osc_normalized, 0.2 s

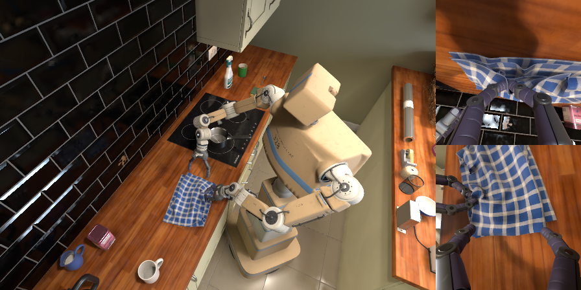R 439 -243 989, 27 40 -88, 63 -76 -15, 110, tips 0 -63 146, 0 63 147. L 433 -114 945, 52 -49 -70, 56 81 -16, 0, tips 0 7 147, 0 -8 148. Camera 625 515 2165, -24 -60 -77, -94 34 3

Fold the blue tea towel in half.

[0.000, 0.000, 0.000, 0.000, 0.000, 0.000, -0.74, 0.000, 0.000, 0.000, 0.000, 0.000, 0.000, -0.015, -0.026, -0.003, 0.000, 0.000, 0.000, 1.00, 0.000, 0.000, 0.000, 0.000, 0.000, 0.000]
